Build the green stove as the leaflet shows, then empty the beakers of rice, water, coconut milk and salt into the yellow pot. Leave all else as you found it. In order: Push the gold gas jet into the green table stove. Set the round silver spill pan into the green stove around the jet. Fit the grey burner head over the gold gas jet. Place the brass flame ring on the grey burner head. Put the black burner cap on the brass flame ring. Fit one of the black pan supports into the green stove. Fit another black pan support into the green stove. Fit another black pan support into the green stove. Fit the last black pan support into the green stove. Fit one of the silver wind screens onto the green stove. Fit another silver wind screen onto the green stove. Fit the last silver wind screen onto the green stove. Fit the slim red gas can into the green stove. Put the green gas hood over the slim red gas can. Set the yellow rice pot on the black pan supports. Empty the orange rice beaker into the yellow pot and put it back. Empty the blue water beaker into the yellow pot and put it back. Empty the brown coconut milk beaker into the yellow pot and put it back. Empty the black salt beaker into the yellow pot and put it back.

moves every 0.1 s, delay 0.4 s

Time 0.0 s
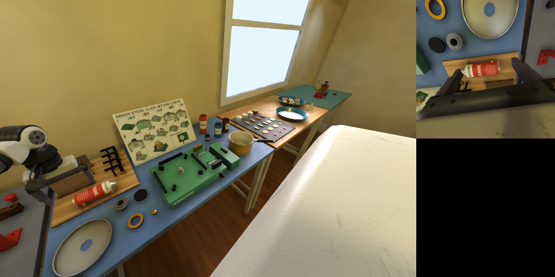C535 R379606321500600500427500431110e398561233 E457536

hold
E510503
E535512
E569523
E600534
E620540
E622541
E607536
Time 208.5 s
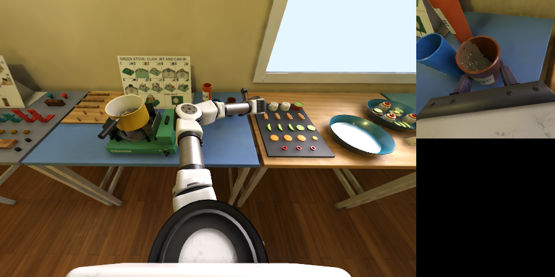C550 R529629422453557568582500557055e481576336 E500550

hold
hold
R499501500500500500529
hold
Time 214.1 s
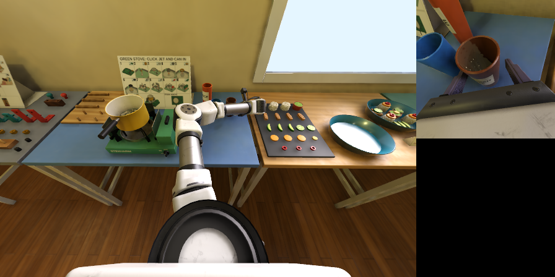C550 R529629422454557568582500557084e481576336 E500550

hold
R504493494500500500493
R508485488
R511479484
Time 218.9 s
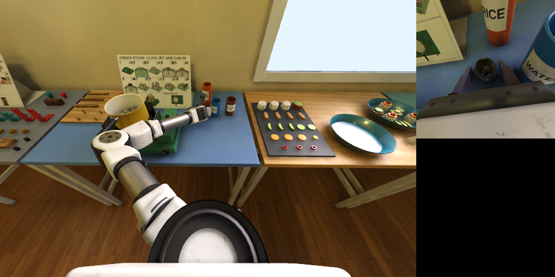C550 R485634422494557582600500508059e431579308 E500550

R500500500500500500493
hold
R500500500500500500493
hold
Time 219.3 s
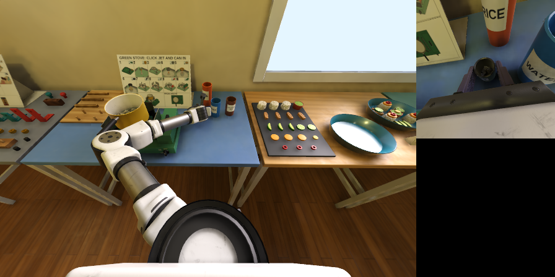C550 R485634422494557582600500508045e431579308 E500550

hold
hold
hold
hold
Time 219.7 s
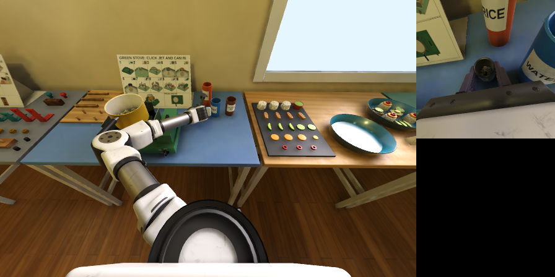C550 R485634422494557582600500508038e431579308 E500550

hold
hold
hold
hold
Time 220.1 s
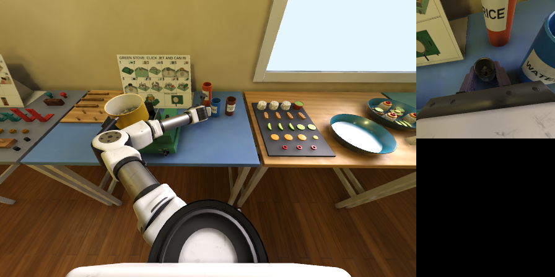C550 R485634422494557582600500508038e431579308 E500550

hold
hold
hold
hold
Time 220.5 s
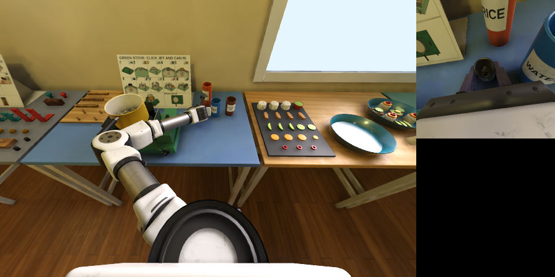C550 R485634422494557582600500508038e431579308 E500550

R500494500
R499485499
R492471494500499499500e492479493
R485460488499498497500
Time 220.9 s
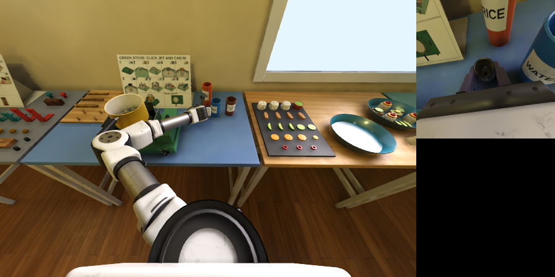C550 R485634422494557582600500508038e431579308 E500550

R480453484499497496500
R479452483499496495500e485467476
R479451484499496495500
R479450483498497496500
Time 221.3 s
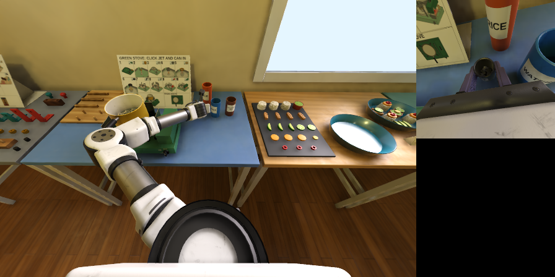C550 R483626420493558581600499509038e430575306 E500550

R478450483498497496500
R478451483499496496500
R475454481500496495500e492475470
R472457478499496495500
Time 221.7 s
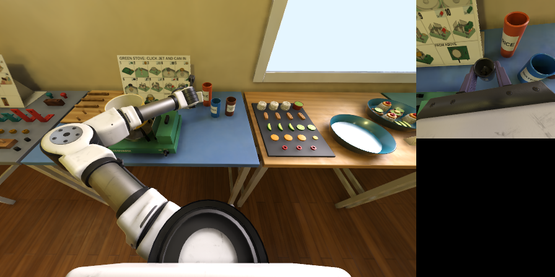C550 R474605413493559580599492514038e423561297 E500550

R468462474499496495500
R465467472499496495500
R461475469500496495500
R458483467500496495500
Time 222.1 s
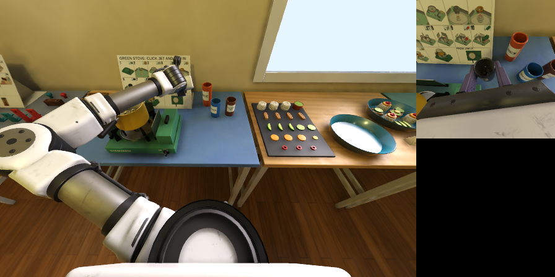C550 R464585405493561579597486520038e419550285 E500550

R457491465500496495500
R456497465499496495500
R456502464499497495500
R458506466500497495500
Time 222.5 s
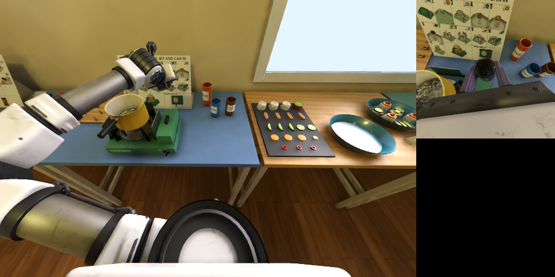C550 R449572392493562578594479525038e415545268 E500550

R466511472500496495500
R475514480499497496500
R487510490499498498500
R496504497
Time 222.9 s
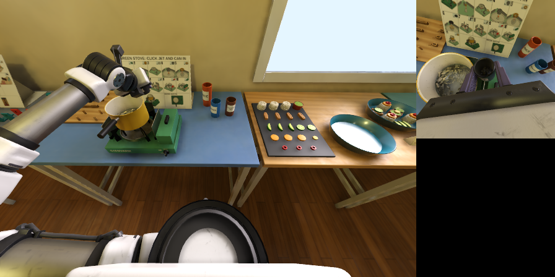C550 R431571377494563577591472530038e411550248 E500550

R500501500
hold
hold
hold
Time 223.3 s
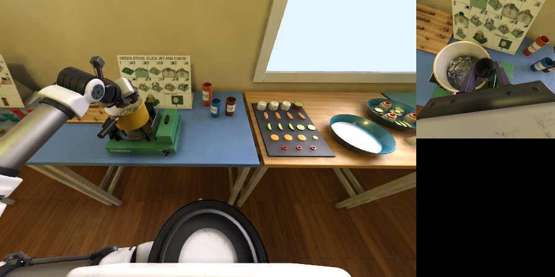C550 R422576370494564577588467534038e410556237 E500550

hold
R497498500500500487500
R495497500500500473500
R494497500500500467500
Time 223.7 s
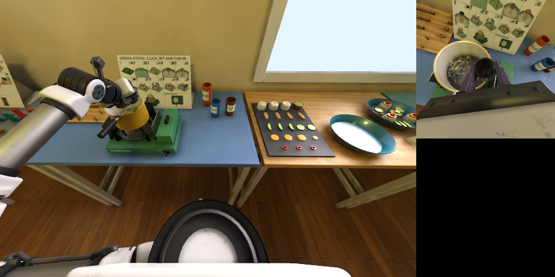C550 R422576370494564577588468534038e410556237 E500550

R496498500500500467500
R498498500500500467500
R498499501500500466500
R497499501499500467500
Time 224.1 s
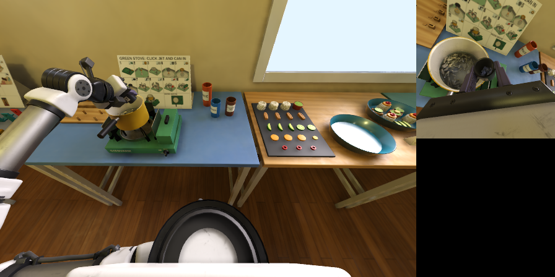C550 R421575370510563577578447534038e409561238 E500550

R497498500499500468500
R497497500500500470500
R496495500500500473500
R496494501500500476500
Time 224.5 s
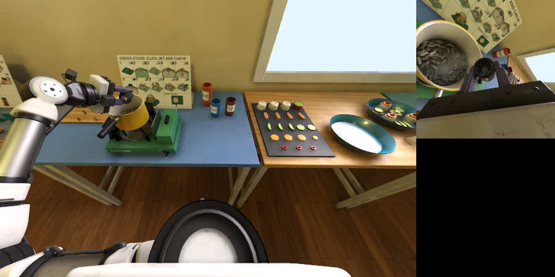C550 R420574370535553577549419534038e408576241 E500550

R496493501500500478500
R495491500500500480500
R495491500500500481500
R496491500500500481500
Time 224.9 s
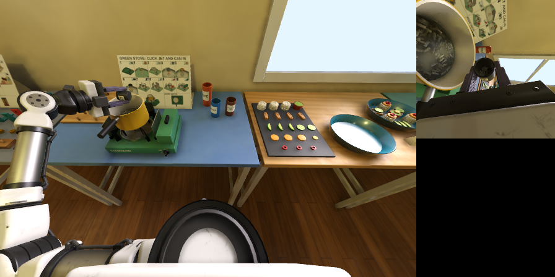C550 R418572370557531576505406534038e409588244 E500550

R496492500500500481500
R495492500500500481500
R495492500500500481500
R495494501500500481500
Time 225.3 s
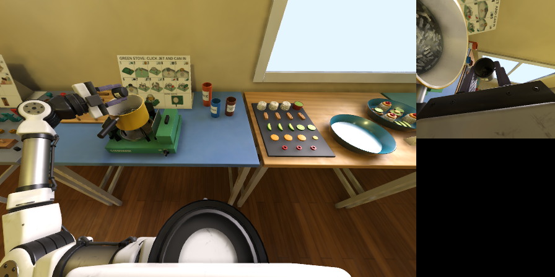C550 R416569370563514576478409535038e410594247 E500550

R495495500500500481500
R495496500500500482500
R495497500500500484500
R497498500500500490500
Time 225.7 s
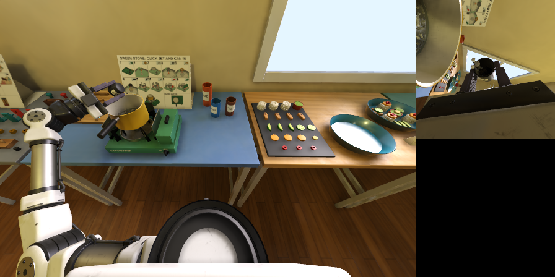C550 R414565370565496576453419535038e412600248 E500550

hold
R501500500500500499500
hold
R500500500
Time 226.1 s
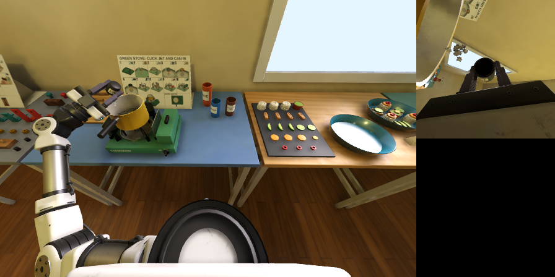C550 R412564370562480576435432535038e414607249 E500550

hold
hold
hold
hold
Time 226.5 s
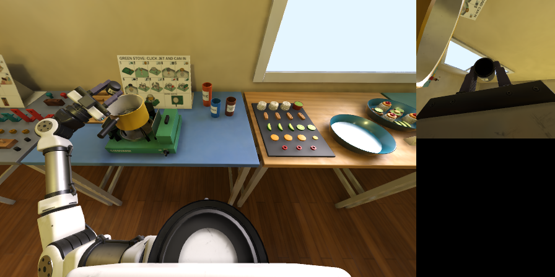C550 R412564370561479576434434535038e415608249 E500550

hold
R503501500500500508500
R505503500500500517500
R508507500500500527500
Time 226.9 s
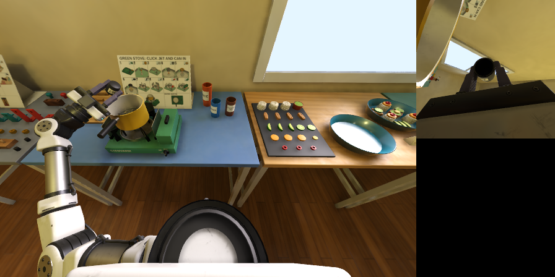C550 R412564370561479576434434535038e414608249 E500550

R509511500500500535500
R510515500500500540500
R510518499500500542500
R509516499500500543500
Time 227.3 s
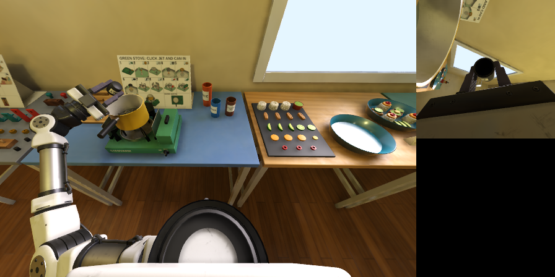C550 R413565370564489576445424535038e413605249 E500550

R507512500500500543500
R505507500501500543500
R505504499501500543500
R504502499500500543500
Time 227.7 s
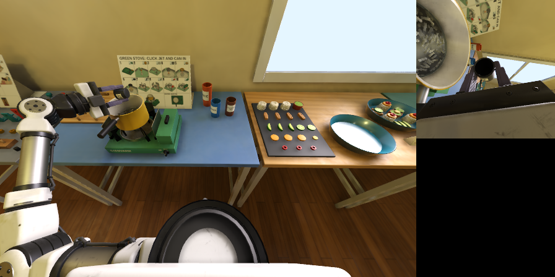C550 R418571370559526576497406534038e410593246 E500550

R503502500500500543500
R504502500501500543500
R507502501501500540500
R515495509500501527500
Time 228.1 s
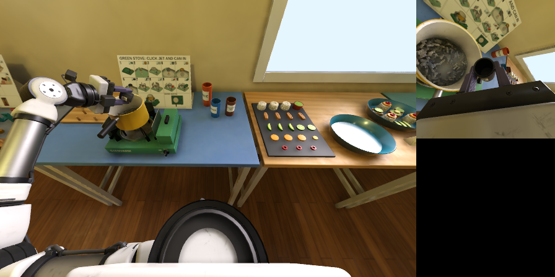C550 R420575370532555577553422534038e408577241 E500550

R524487519500503513500
R535487530500504506500
R544493537501504505500
R549499540501504505500
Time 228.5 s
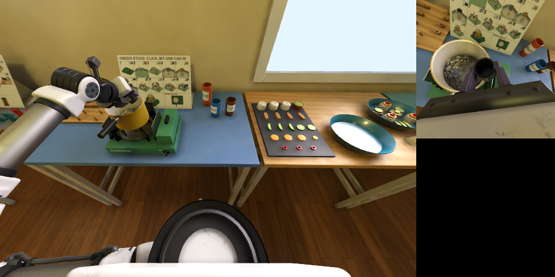C550 R422575370496564577588466533038e410557237 E500550

R549504540501504505500
R547512538500505505500
R545521536500505506500
R542531534501504506500
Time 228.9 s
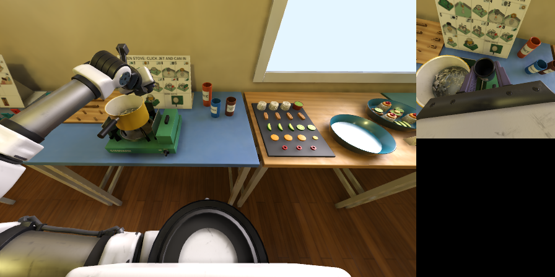C550 R438571383493563577593475528038e412547251 E500550

R539539531502504506500
R533547526501505505500
R529552523501505505500e510525535
R526555520501504505500e511528533
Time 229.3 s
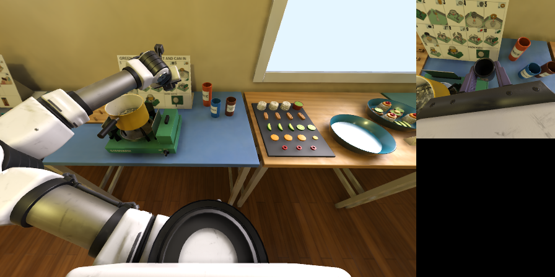C550 R458577400493562578596483522038e416544273 E500550

R525555519501504505500e512532532
R525555519501504505500e513535530
R525554519502504505500e515535528
R522549516502504504500e516534525
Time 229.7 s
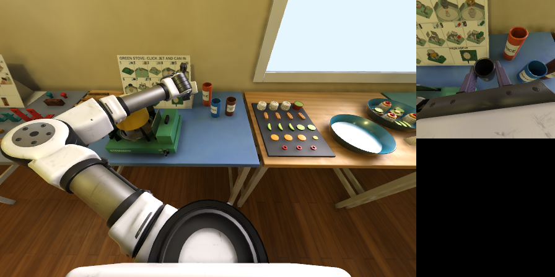C550 R471597411493560580598490516038e421552290 E500550

R518541513501503503500e514528519
R510530507
R503521502500500501500
R500513500
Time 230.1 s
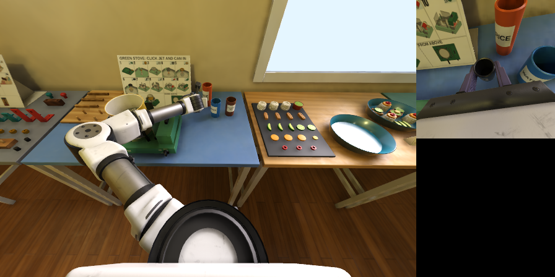C550 R481620419493558581599497510038e427566303 E500550

R500510500
R500506500
hold
hold
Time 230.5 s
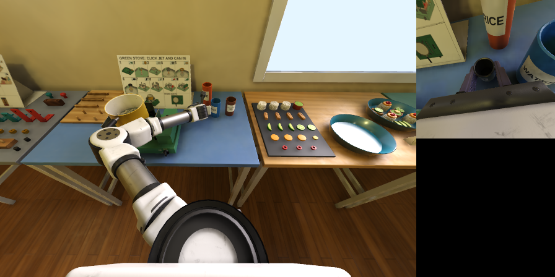C550 R485632422493557582600500508038e431576308 E500550

hold
R500501500500500500528
hold
hold
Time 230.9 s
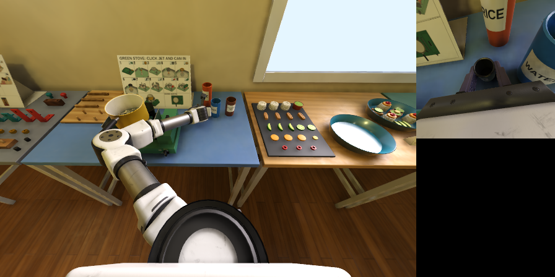C550 R485634422493557582600500508038e432578309 E500550

hold
hold
hold
hold
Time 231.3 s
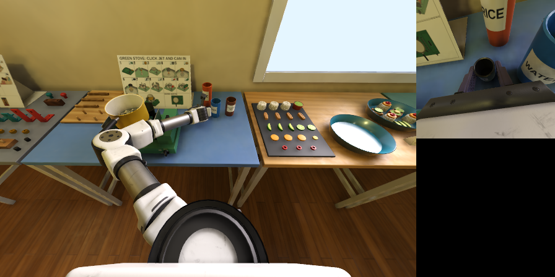C550 R485634422493557582600500508049e431578309 E500550

hold
hold
hold
hold
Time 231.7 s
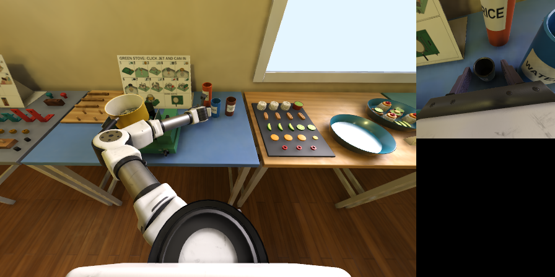C550 R485634422493557582600500508066e431578309 E500550

hold
hold
R500493493
R500485486
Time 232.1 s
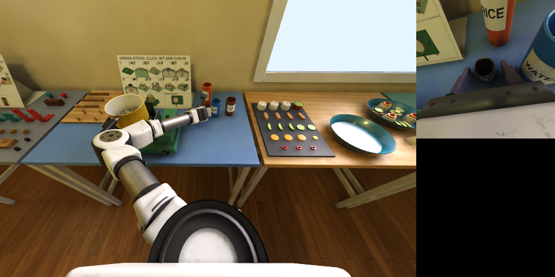C550 R485634422493557582600500508066e431578309 E500550

R501479481e490484490
R502477480
R501471484
R501466489e494475491
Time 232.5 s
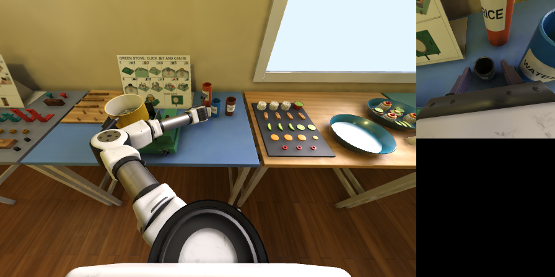C550 R485632420493557582600500508066e431577308 E500550

R500460492e497469492
R501459492e498471492
R500465494e498478492
R500474496e499482494
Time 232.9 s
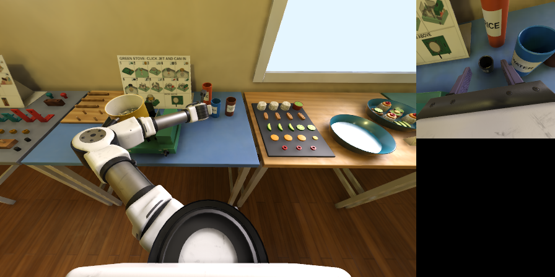C550 R486622413493557582600500508066e427571303 E500550

R500487498
hold
hold
hold
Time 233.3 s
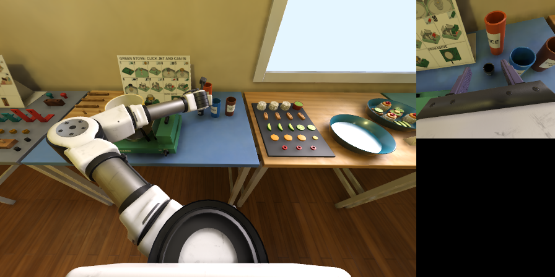C550 R486606410493557582600500508066e426559300 E500550

hold
hold
hold
hold
